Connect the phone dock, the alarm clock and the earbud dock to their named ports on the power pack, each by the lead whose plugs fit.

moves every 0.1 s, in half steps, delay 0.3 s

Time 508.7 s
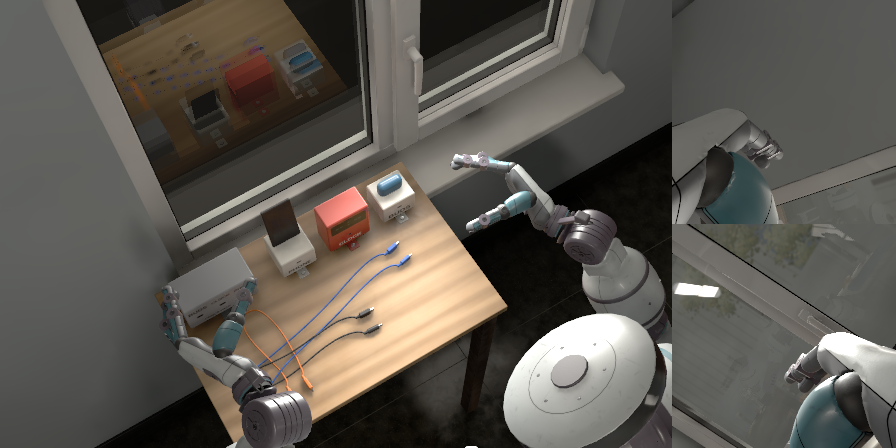C562 R535915480401496488488493599119t521486652i530630654m506630655e649999414 L421863408500501600598478500119t521513652i530370654m506370654e414946290

hold
R500494500 L500496500e501502509
R500482500e497486500 L502482499e502502523
R502468499e494472499 L500466497e503494532
R502456499e494462502 L500454497e503482535
R500446497e491456509 L502446499e499470537
R500448500e493458507 L500450500500500500500e502470533
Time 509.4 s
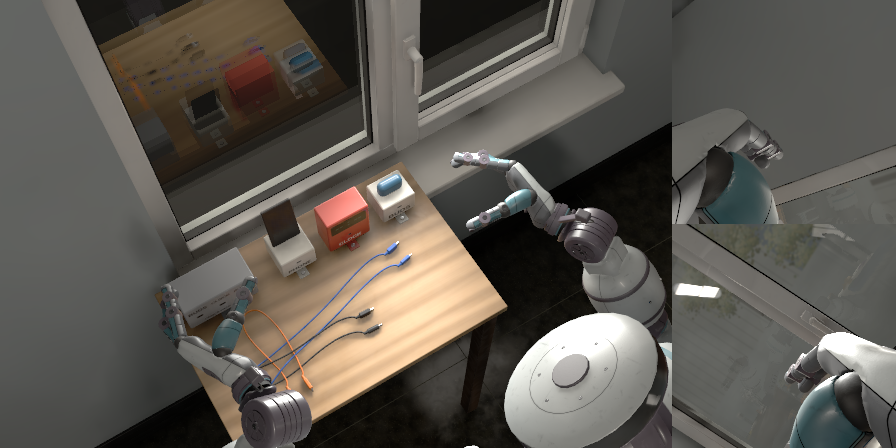C562 R535912480401495488488493599119t521486652i530630654m506630655e649999414 L421860408500501600598478500119t521513652i530370654m506370654e414946293

R500456500e496460501 L500456500e504476527
R500458500e498460497 L500460500e506476525
R500458500501500502500e498460497 L500458500e505474528
R500460500e499460498 L500458500e505476528
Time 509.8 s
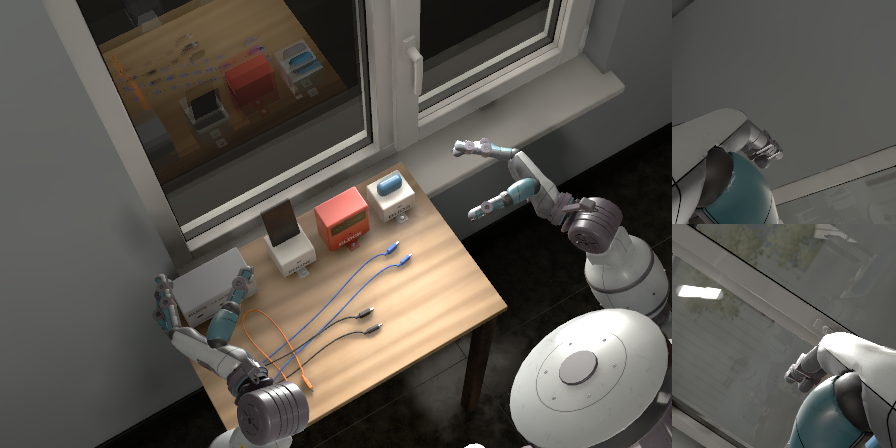C562 R535900479401496488488493599119t521486652i530630654m506630655e647997416 L421848407501501600598478500119t521513652i530370654m506370654e415939301

R498462501500500500500e497462500 L500462503e508478531
R498462501e496460498 L500462503e509480537
R498470501e500462490 L498470501e515490538
R501484502499500498500e504474485 L498484501e519504538
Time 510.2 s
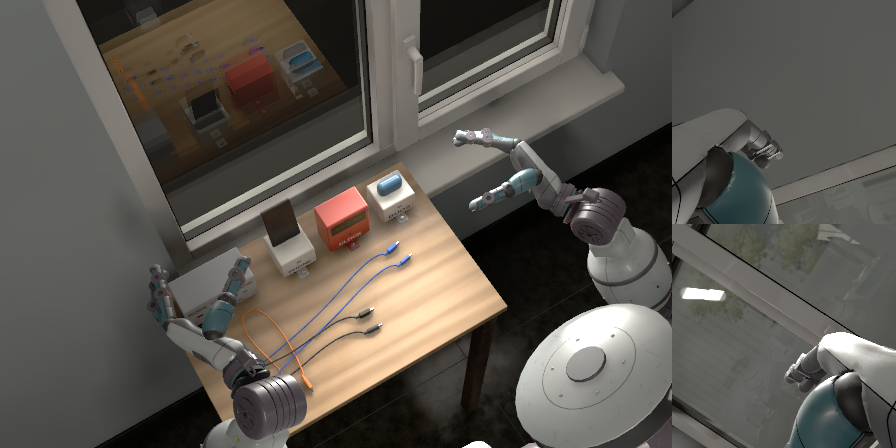C562 R535890479401495487488493599119t521486652i530630654m506630655e646988415 L421839407501501600598478500119t521513652i530370654m506370654e416933308

R500498500 L500498503e515510528
R500502500 L500502503e504506517
Le499500506
hold
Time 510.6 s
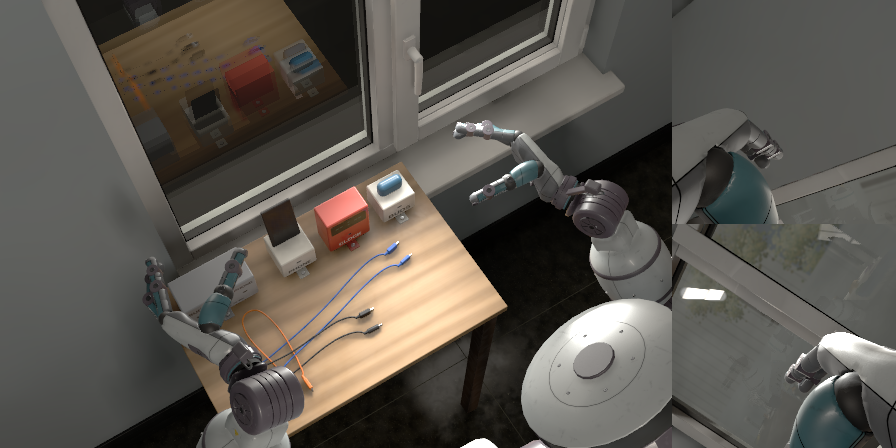C562 R535886480401496487488493599119t521486652i530630654m506630655e646983414 L421835408501501600598478499119t521513652i530370654m506370654e419932314

hold
B497500501
B487502503
B472504506
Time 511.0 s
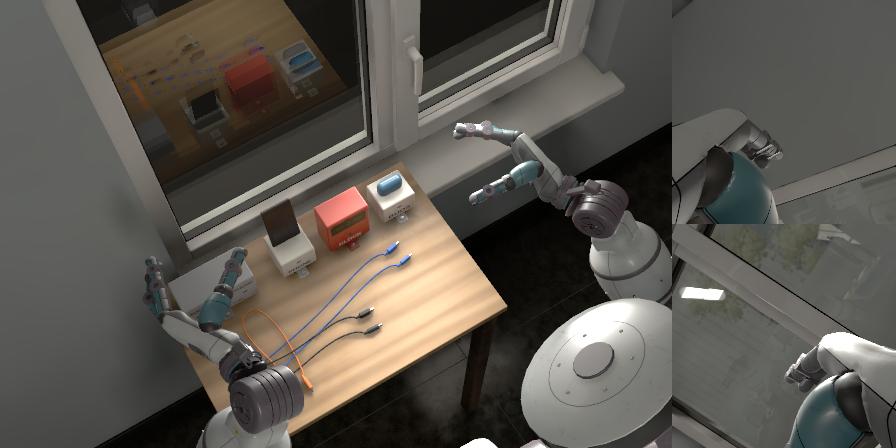C562 R535887480401496487488493599119t521486652i530630654m506630655e646983413 L421835408501501600598478500119t521513652i530370654m506370654e419933316

B458506509
B448507511
B443507512
B445507512
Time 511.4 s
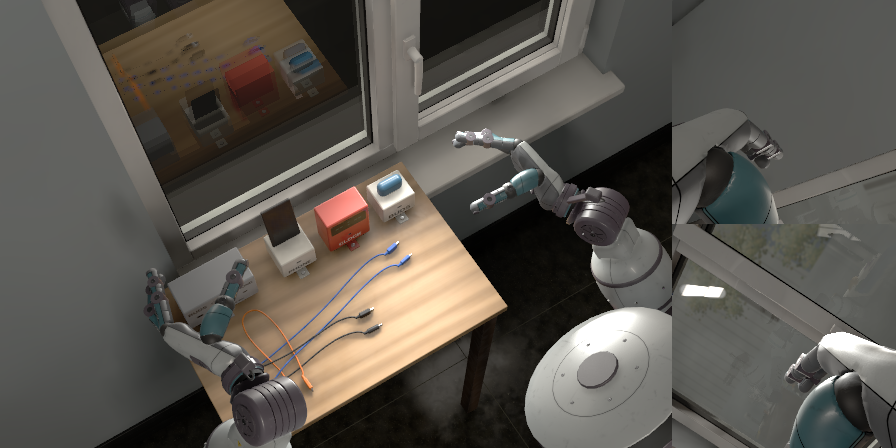C562 R535888473401496486486494599119t521486652i530630654m506630655e648983409 L422836401499501600598478501119t521513652i530370654m506370654e421933309

B452506510
B464505508
R497504507 B478503505
hold
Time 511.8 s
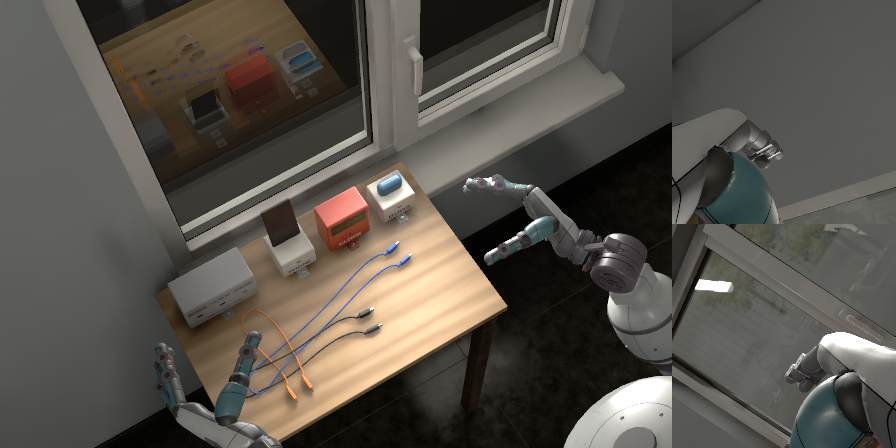C562 R539886444402496483483493598119t521486652i530630654m506630655e654983384 L429835366495500600598479505119t521513652i530370654m506370654e432933275

hold
hold
hold
hold
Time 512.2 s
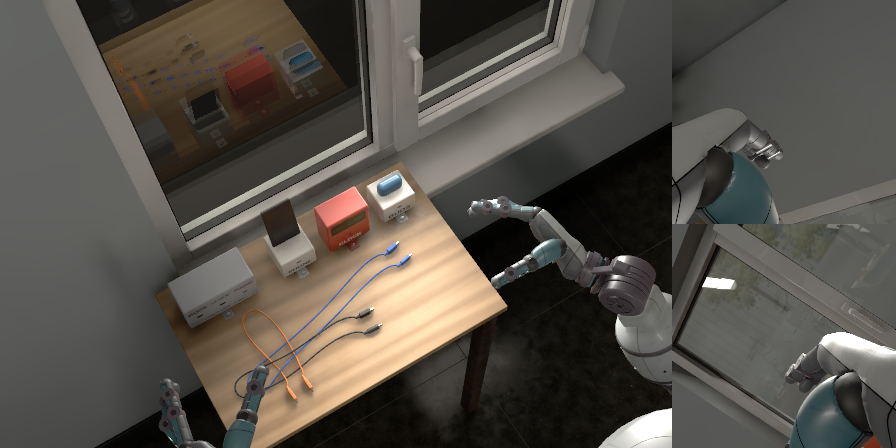C562 R540886438402496482482493598119t521486652i530630654m506630655e655983379 L430835359494500600598479505119t521514652i530370654m506370654e434933268

hold
hold
hold
hold
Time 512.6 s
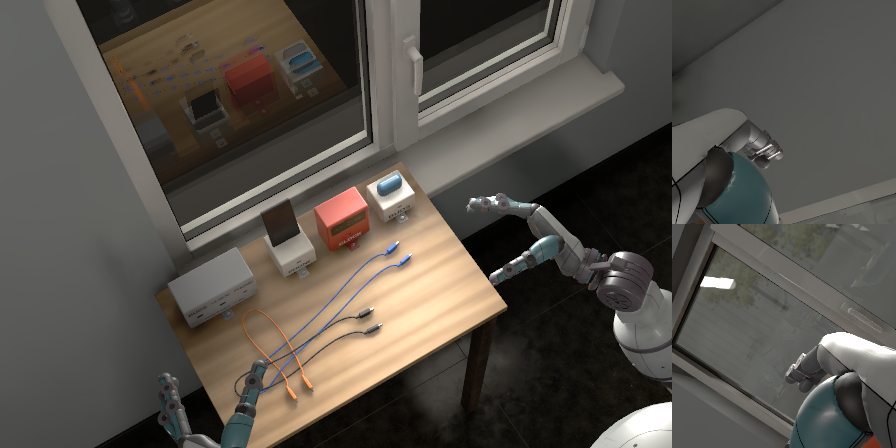C562 R540887439402496482482493598119t521486652i530630654m506630655e655983380 L430835361495501600597478505119t521514652i530370654m506370654e434933269

hold
E496499
E477494
E450487
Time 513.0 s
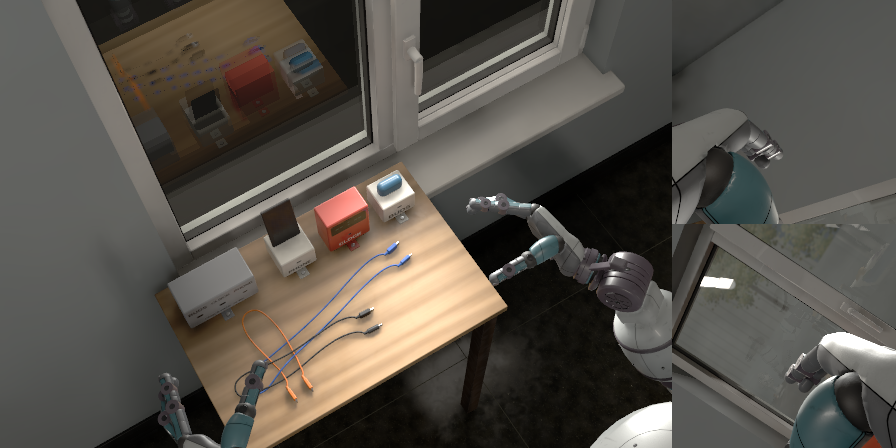C562 R539887439402496482482493598119t521486652i530630654m506630655e655983380 L430835361495501600597478505119t521514652i530370654m506370654e434933269

E429481
E428481
E448487
hold
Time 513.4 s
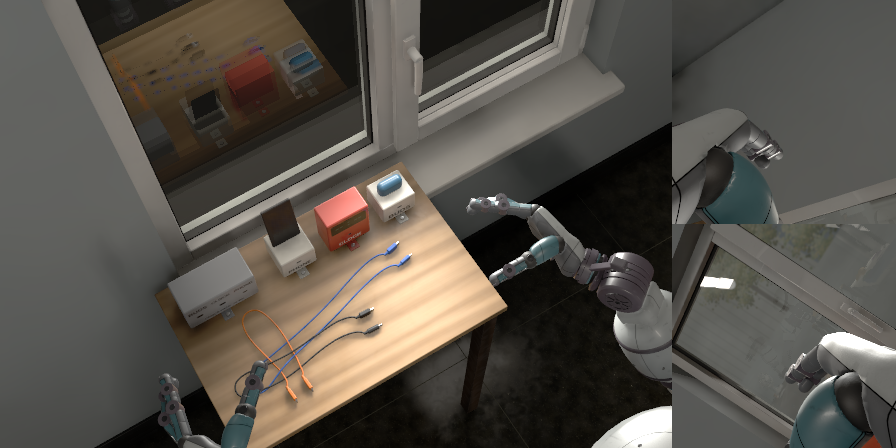C562 R539887439402496482482493598119t521486652i530630654m506630655e655983380 L430835361495501600597478505119t521514652i530370654m506370654e434933269

hold
hold
hold
hold
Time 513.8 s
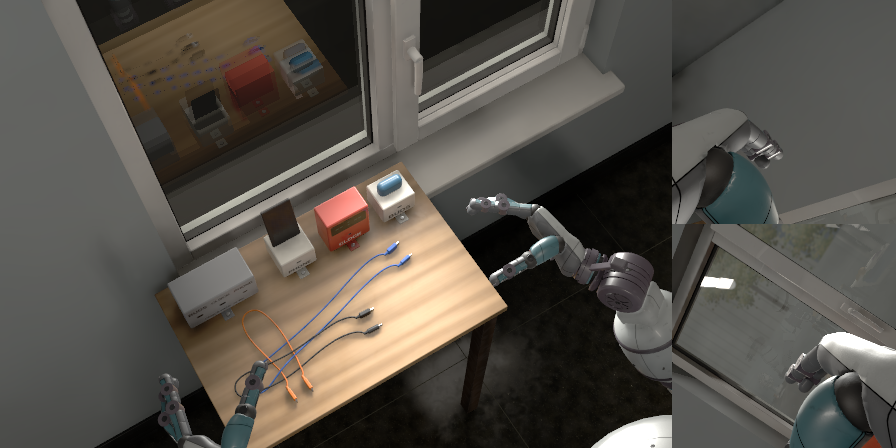C562 R539887439402496482482493598119t521486652i530630654m506630655e655983380 L430835361495501600597478505119t521514652i530370654m506370654e434933269

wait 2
Li499500500m500506500
Li496500500m500535495
Li494500499m501565470
Li493500499m502563449
Lm503538447
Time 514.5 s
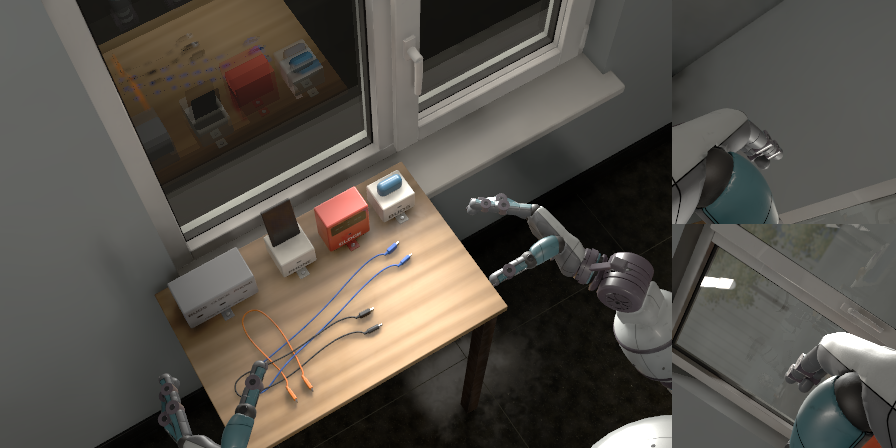C562 R539887439402496482482493598119t521486652i530630654m506630655e655983380 L430835361495501600597478505119t521514652i529370654m506374654e434933269

Lm502513467
hold
Lm500501496
hold
